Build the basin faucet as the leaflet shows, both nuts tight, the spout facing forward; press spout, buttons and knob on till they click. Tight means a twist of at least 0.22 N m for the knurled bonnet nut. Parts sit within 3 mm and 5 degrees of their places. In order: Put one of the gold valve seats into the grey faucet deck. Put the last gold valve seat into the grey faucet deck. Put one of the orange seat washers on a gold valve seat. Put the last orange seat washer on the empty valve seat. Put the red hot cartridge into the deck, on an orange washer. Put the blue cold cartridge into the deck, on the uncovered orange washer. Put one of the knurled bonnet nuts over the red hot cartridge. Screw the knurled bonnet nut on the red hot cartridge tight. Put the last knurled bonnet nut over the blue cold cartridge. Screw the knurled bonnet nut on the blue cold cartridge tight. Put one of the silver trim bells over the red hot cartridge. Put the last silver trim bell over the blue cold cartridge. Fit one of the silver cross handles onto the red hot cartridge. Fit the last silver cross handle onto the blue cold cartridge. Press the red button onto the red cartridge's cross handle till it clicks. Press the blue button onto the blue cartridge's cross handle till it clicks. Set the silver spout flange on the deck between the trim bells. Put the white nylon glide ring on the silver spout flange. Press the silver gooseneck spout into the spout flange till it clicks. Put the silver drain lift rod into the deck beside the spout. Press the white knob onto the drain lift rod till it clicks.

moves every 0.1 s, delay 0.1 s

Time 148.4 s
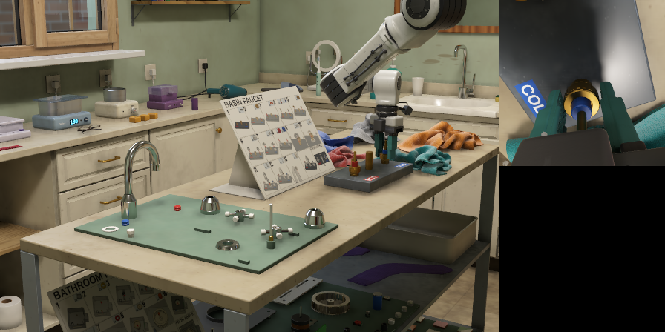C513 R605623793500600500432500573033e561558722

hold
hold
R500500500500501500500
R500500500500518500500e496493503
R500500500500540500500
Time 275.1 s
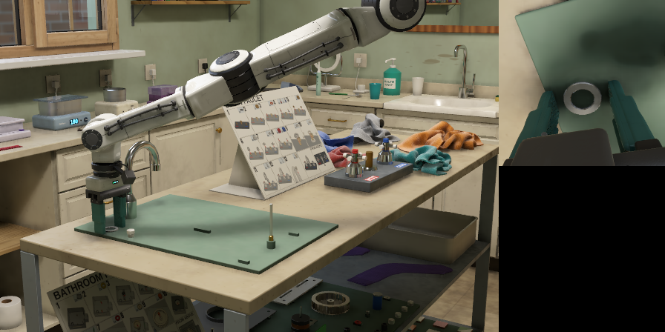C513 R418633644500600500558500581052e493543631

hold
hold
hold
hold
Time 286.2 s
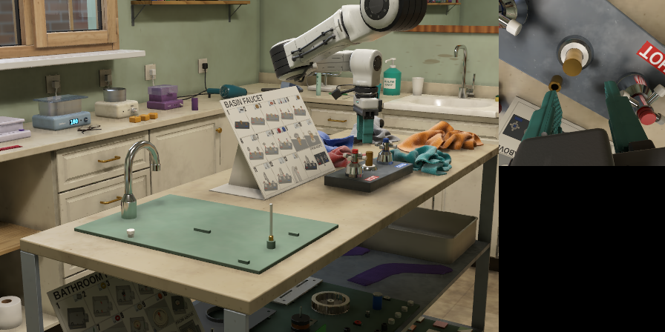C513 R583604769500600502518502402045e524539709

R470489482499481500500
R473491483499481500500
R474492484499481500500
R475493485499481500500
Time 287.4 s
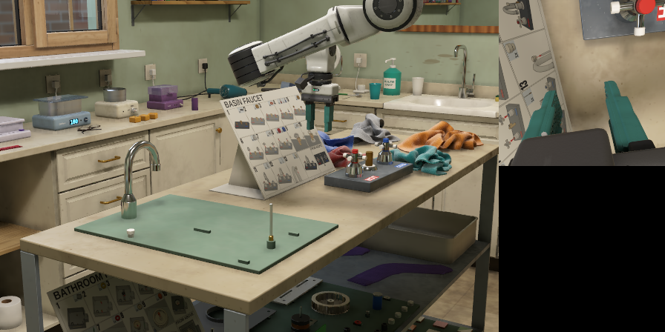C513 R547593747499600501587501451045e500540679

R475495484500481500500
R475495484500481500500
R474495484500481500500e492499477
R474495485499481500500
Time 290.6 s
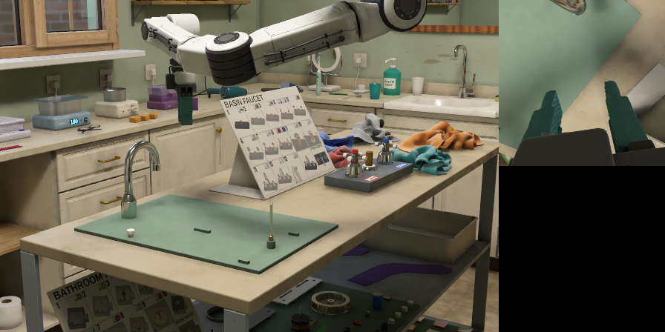C513 R457578692501600500474500597045e491532618

R475498485500481500500e499494497
R475499485500481501500
R474499484500481501500
R473500484500481500500
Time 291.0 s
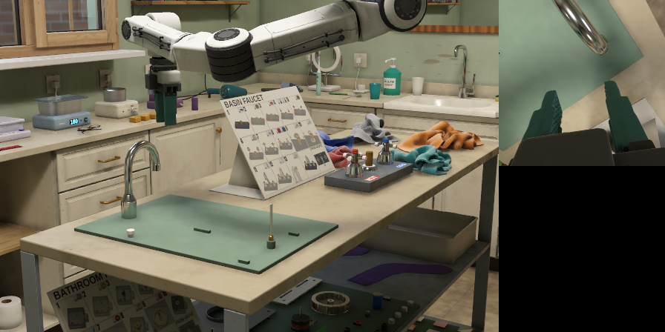C513 R446578685501600500448500585045e491530617

R472502483500481500500
R472507483500481501500
R474511484499482501500
R483514490500487500500
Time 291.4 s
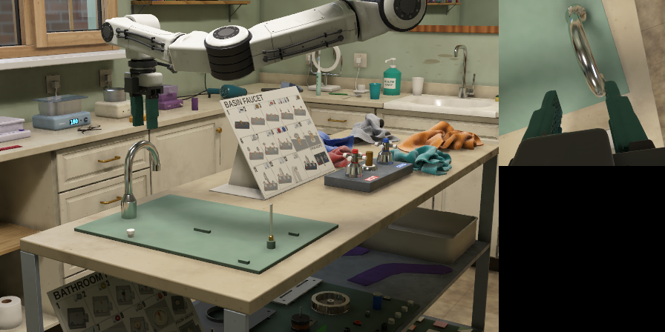C513 R434579678500600500425500567045e490529618

R492514495500492500500
R497509498500496501500
hold
hold
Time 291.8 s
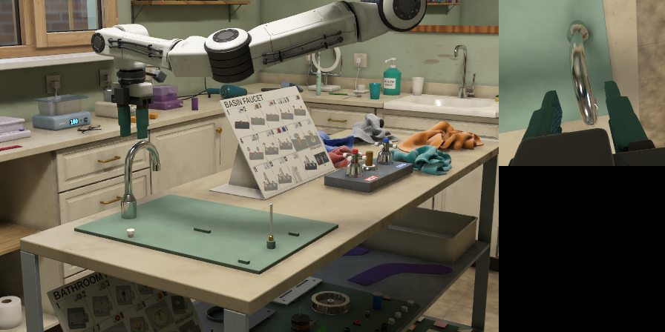C513 R429584675500600500417500555045e490531620

R501499500500500500500
R500500501
R497502504500503500500
R494505507499505500500
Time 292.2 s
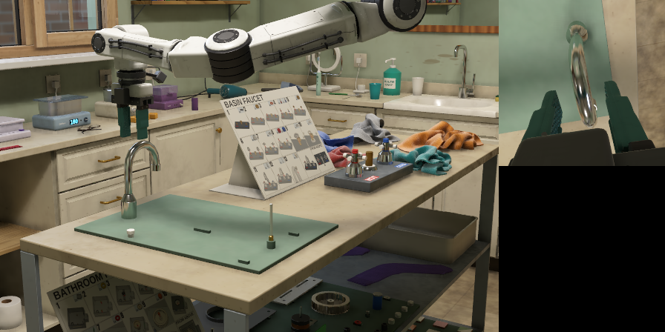C513 R428585675500600500417500556045e490531620

R495509505
R498513502500501500500e500502504
R500515500e501504501
R500515500
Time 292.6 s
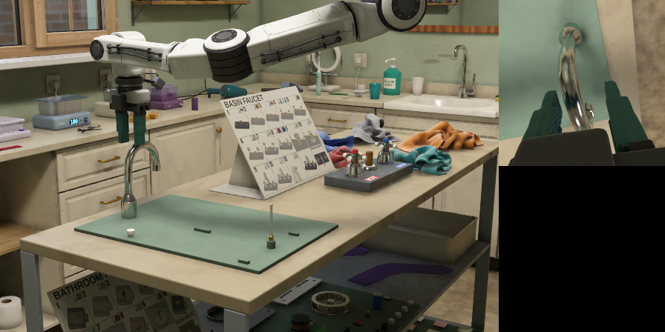C513 R427589677500600500419501559045e489531624

R501514500
R501510500
R500506500
R500504500
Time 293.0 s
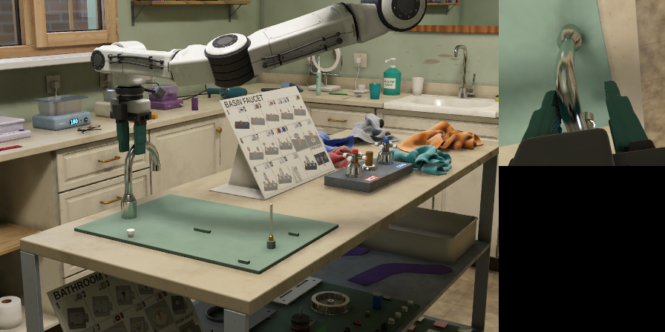C513 R427595677500600500419500559045e490533624

hold
hold
R500499500500500500462
hold
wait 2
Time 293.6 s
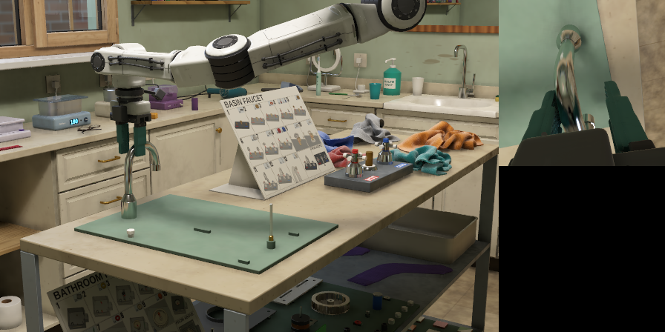C513 R427595677500600500419500559045e490534625

hold
hold
R499500502
hold
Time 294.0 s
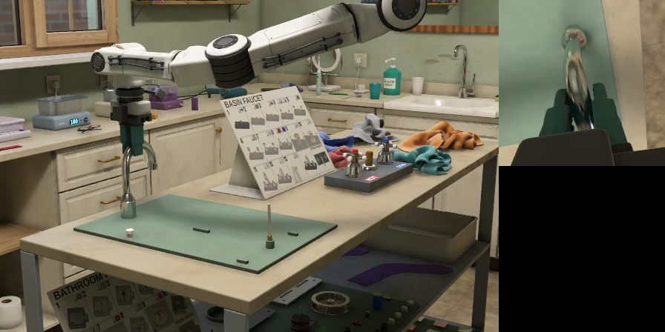C513 R427595677501600499419501558020e490534624

hold
hold
hold
hold
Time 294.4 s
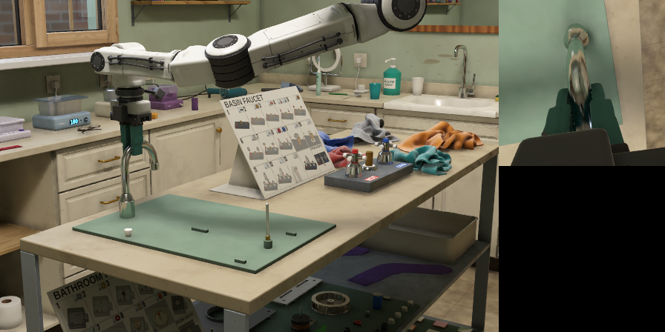C513 R427595677501600499419501558020e490534624

hold
hold
hold
hold
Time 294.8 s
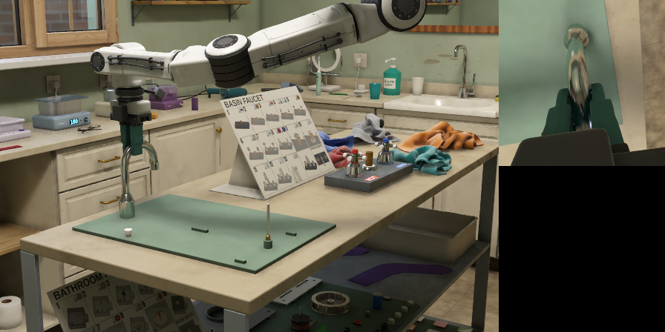C513 R427595677501600499419501558020e490534624

R499494502
R499486502
R499478501
R499477500
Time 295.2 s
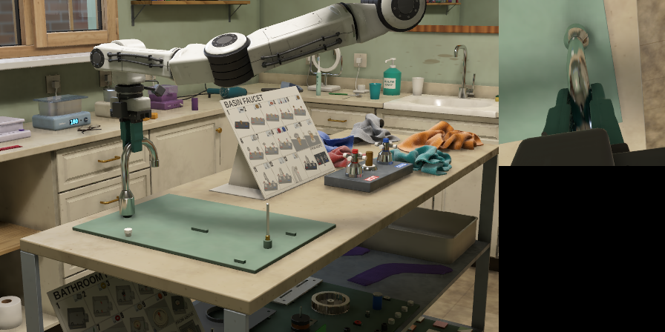C513 R427592677501600499419502559020e490533624

R499478500
R500478501
R510482505500501501500e500493492
R520486510500503501500
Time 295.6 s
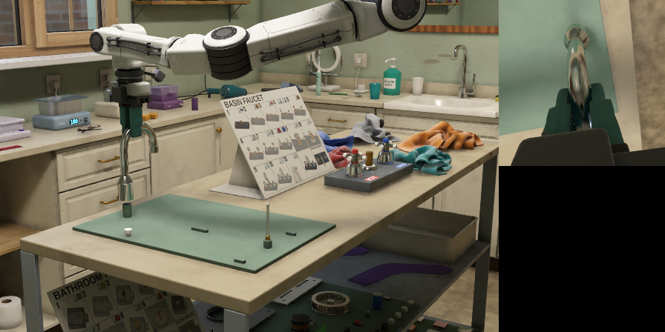C513 R427583678500600500419500559020e489529623

R531486516500505500500
R538485520500506500500
R543485522500509500500
R545486523500511500500e501500496
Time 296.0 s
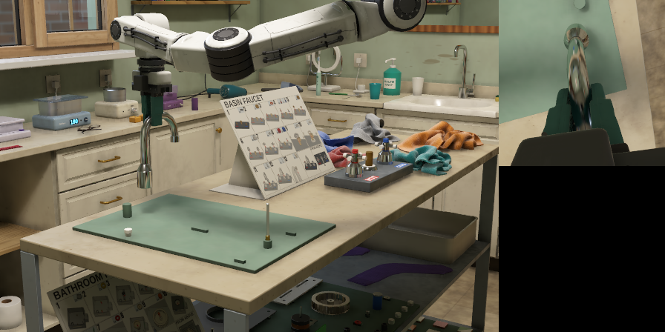C513 R441577685499600500424499565020e490530619

R546488524499512500500e498491498
R547488524499512500500e496486501
R547488525499513500500e494481505
R547489525500513500500e494484510
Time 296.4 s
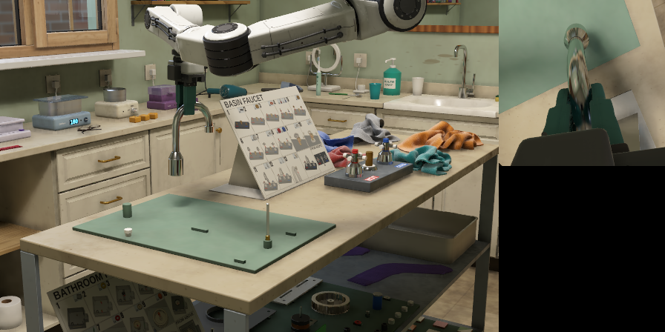C513 R461572695498600499437500578020e490527618

R548490525500513500500e495491513
R548491524500513500500e494485516
R547491524500513500500e494484520
R547491525500513500500e495491526
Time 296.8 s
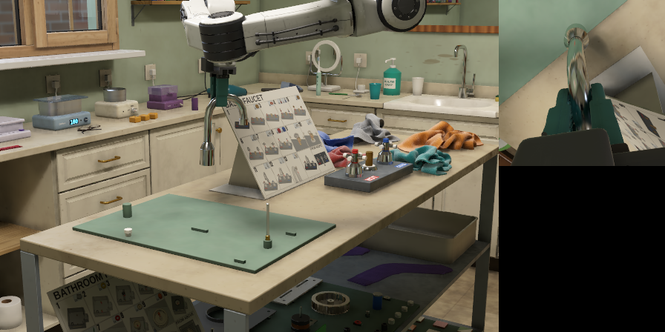C513 R482568705496600499454500589020e487521623

R547492525499513500500e495494529
R547492525499512501500
R547492525500512501500e497488535
R547492525501513501500e498480536
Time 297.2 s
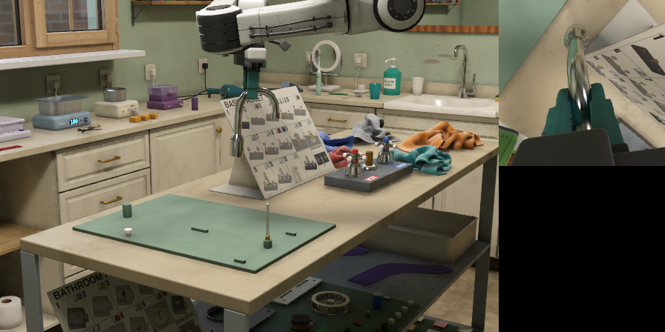C513 R502565716495600499471500596020e485518636

R547493524500513500500e500484539
R548494524500513500500e503493542
R548494524500512501500e506496545
R547494524500512501500e510495548
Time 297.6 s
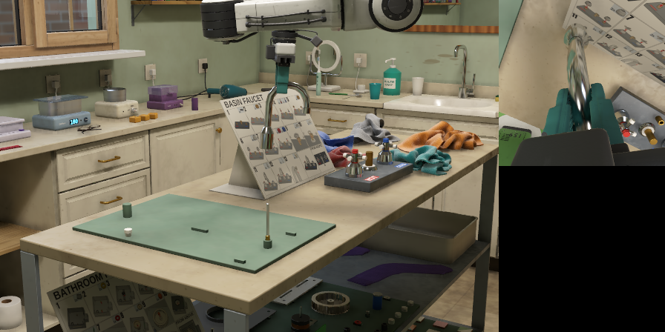C513 R523563727494600500490500600020e485512653

R547495525500513500500e512497547
R547495525501513500500e516496548
R547496524501513501500e520496549
R547496524500513501500e522497547
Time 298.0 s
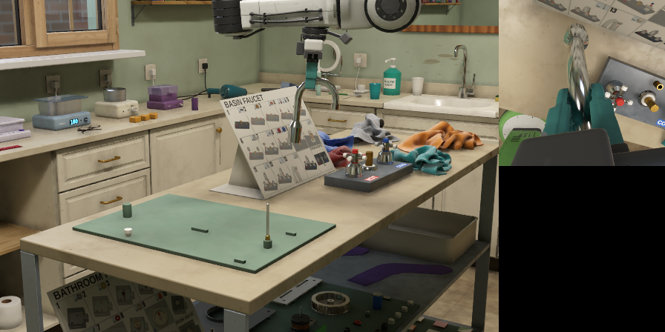C513 R543561737493600501510499600020e491510674

R547497525500512501500e525497546
R548499525501512501500e527496544
R548501524501513500500e529497541
R547500524500513500500
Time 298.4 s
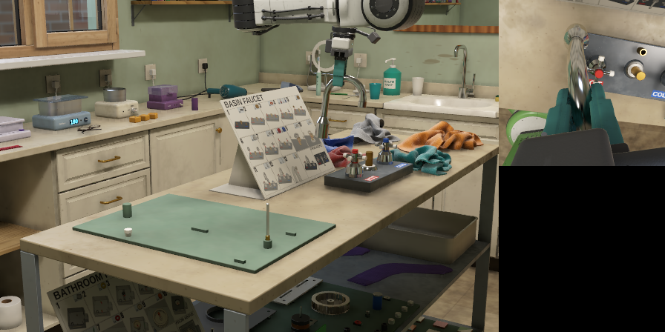C513 R564561748492600503528499596020e502509694

R547501524501512501500
R547504524501512501500
R547507524501512501500
R545510523501512500500e538503528
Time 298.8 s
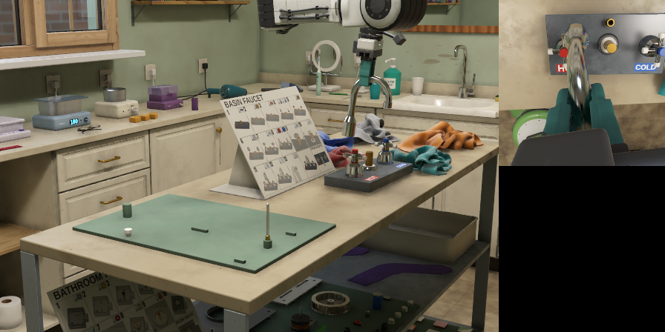C513 R584563759491599505546499589020e517509711

R538514519501510500500e533503522
R529517515501508500500
R518517510500505500500
R509513505500503500500
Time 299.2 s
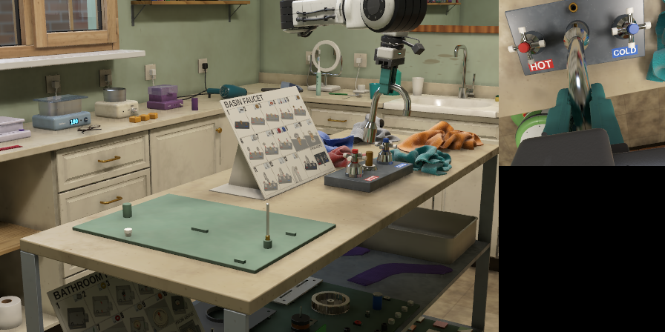C513 R599569767492599507558499582020e532511721

R503508501
hold
R500499500
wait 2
R500500498
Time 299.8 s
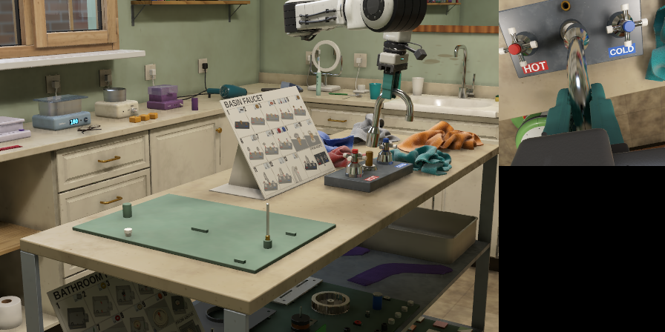C513 R601573768492599507559499581020e534513722

R499502496
R499503495
R499503496
R500503496
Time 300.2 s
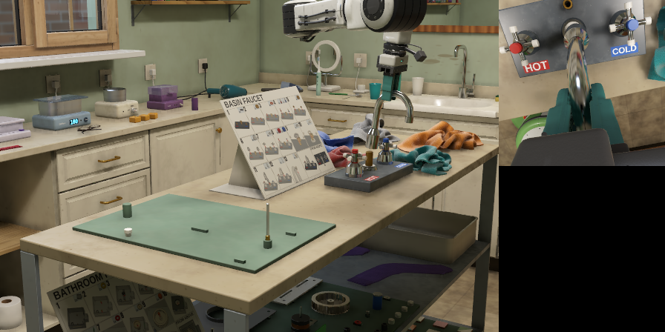C513 R601574766492599507559499581020e533514722

R499503496
R499502496
R499502497501499500500
R499503499
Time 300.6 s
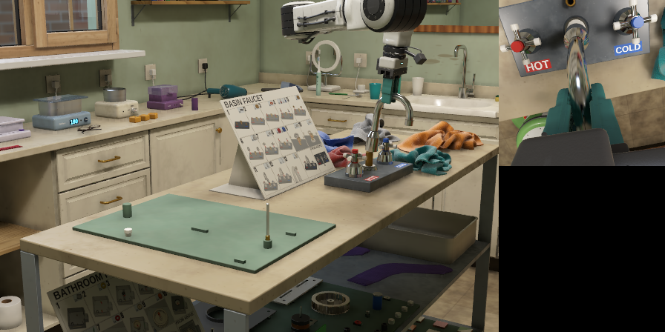C513 R600576764492599507559499581020e532515721

R499503501500500500500
R498501502
R497500502
R497500502
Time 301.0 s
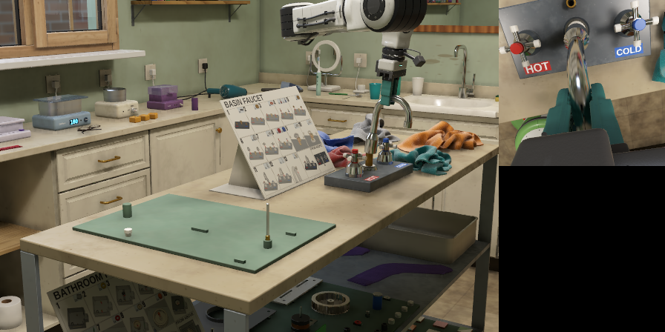C513 R599577765492599508559499581020e532516721

R497500502
R498500501
R498501502500500500500
R498501502500500500500
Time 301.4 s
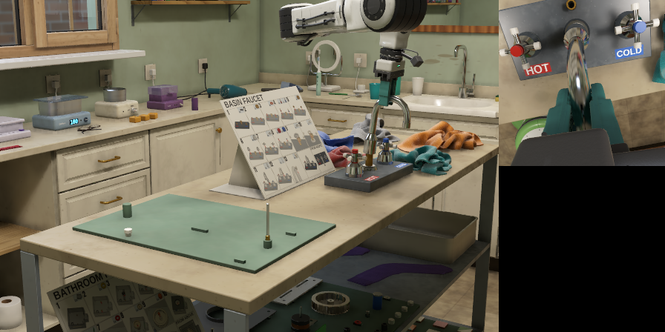C513 R598577766493599507559499581020e531516720

R497501502499500499500
R496501502499500498500
R495501503498500497500e494501496
R496501503498500497500e497500498
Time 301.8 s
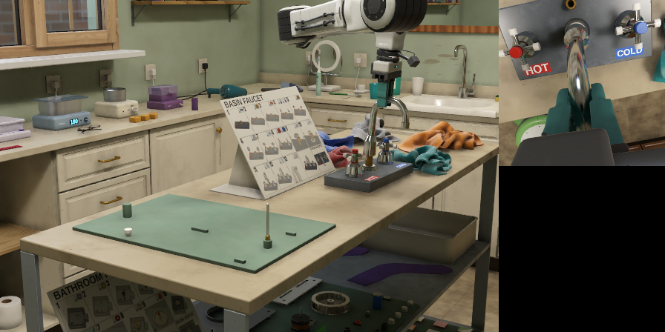C513 R597578766496600505559498581020e530518719

R497502502498500498500
R497502502499500498500
R497502502499500498500
R498503502499500499500
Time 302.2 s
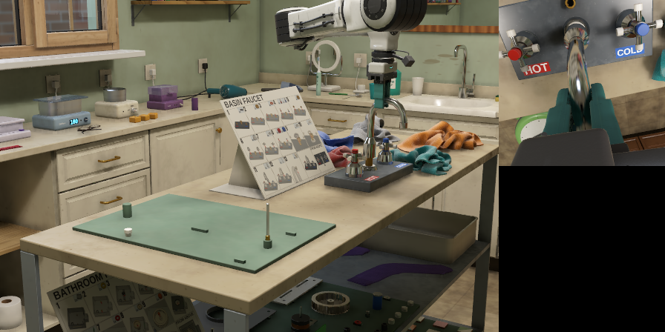C513 R596580768500600502559498581020e529519718

R498504501499500499500
R498504501499500499500
R498504501499500499500
R499504501
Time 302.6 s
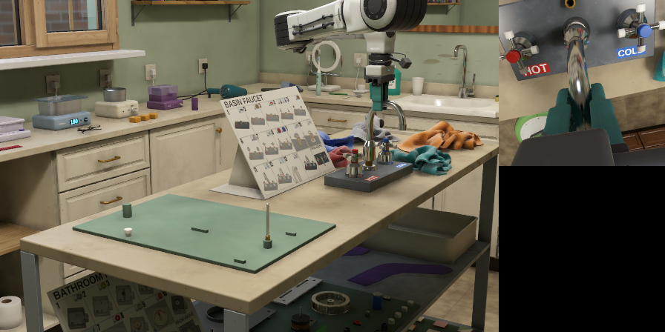C513 R595582768502600500559499581020e528521718

R500504500
R500504500
R500504500
R500503500
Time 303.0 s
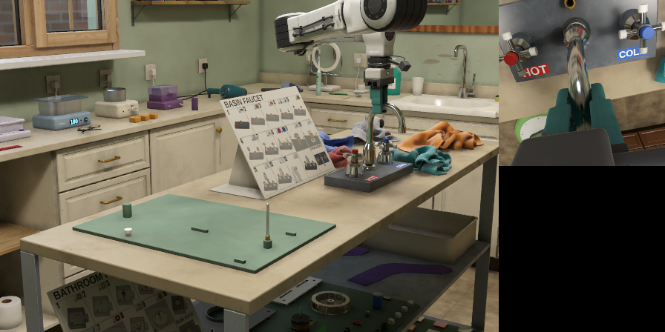C513 R595584768503600499559499581020e528523717

R500502500
hold
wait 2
R500499500
R500501500
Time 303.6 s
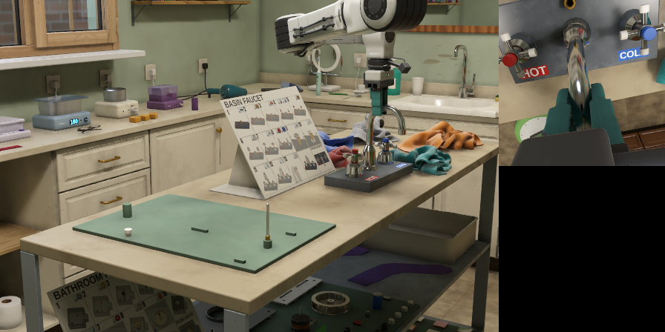C513 R595585768503600499559499581020e529523717

R500502500
R500503500
R499505500
R499506500
R499508500
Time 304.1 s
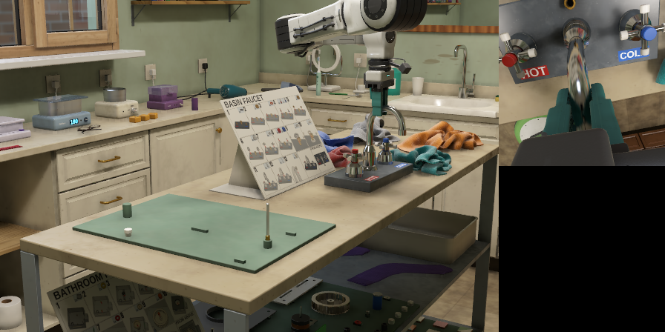C513 R595585768502600500559499581020e529523717

R499510500
R499511500
R498512501
R499499501
hold
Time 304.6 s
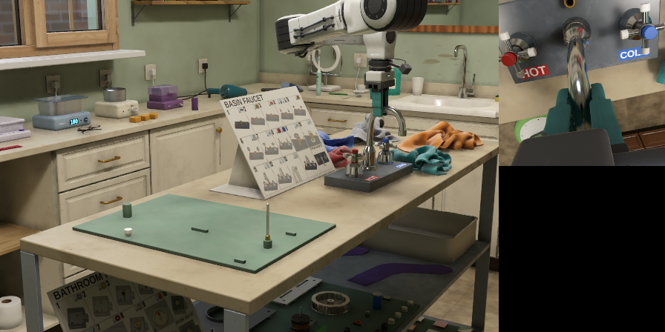C513 R595586768502600500559499581020e529524717

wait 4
R499498501
R499497501
hold
hold
R500499500
hold
hold
hold
R500500500500500500516
hold
hold
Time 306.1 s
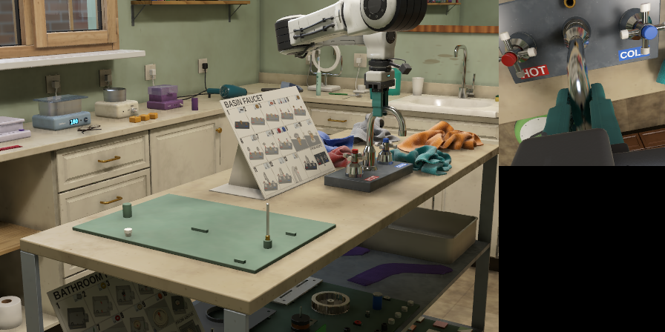C513 R595586768502600499559499581020e529524717

hold
hold
hold
hold
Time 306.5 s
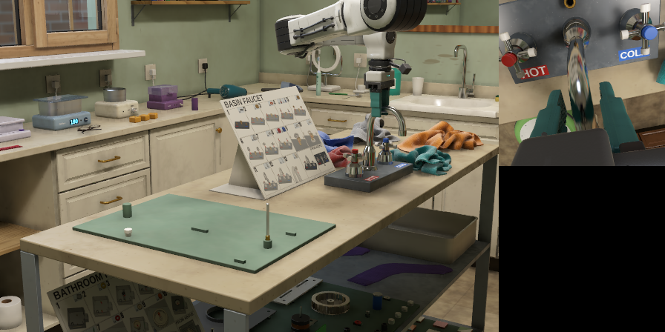C513 R595586768502600499559499581036e529524717

hold
R500492500
R499484501
R499478501
R498476499500500500489
